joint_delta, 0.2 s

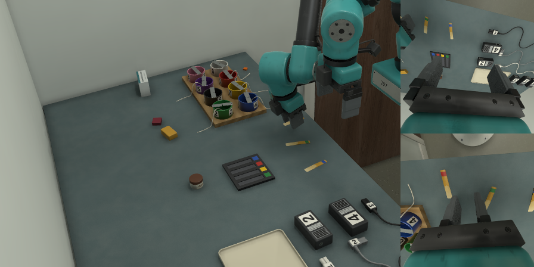R joints -23 49 106 -18 49 33, 542 -49 848, -26 -3 -96, -12 99 0, 30. L joints -18 24 110 -24 55 33, 554 182 1048, 0 0 -100, 0 100 0, 94. Camera 1116 1032 1712, -22 -78 -59, -94 34 -10

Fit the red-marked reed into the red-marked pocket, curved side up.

R502495511498492505493
